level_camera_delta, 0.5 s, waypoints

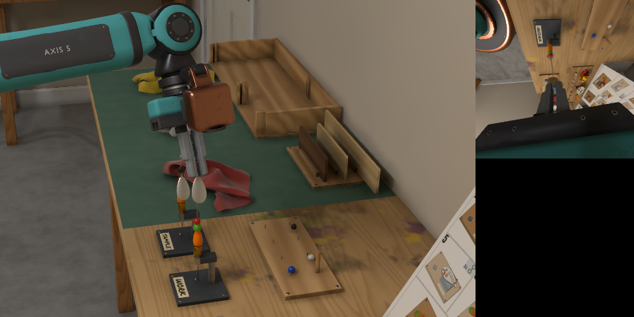R -60 587 1120, 20 89 -41, 90 0 44, 7. Camera 826, 0 45 89, 100 -1 0

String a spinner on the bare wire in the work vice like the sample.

R500512500500500500493
